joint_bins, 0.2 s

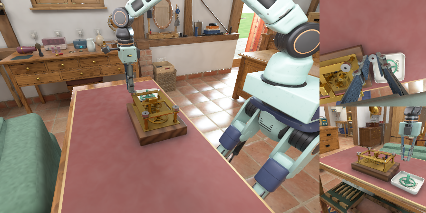R joints 29 48 -1 73 0 58 -32, 560 -307 115, 1 -2 -100, 3 -100 2, 22. Torso joints 374. Base. Camera 673 398 428, -29 -81 -52, -94 35 -1

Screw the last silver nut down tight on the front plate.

141 96 148 170 114 120 53 27 128 128 128 128
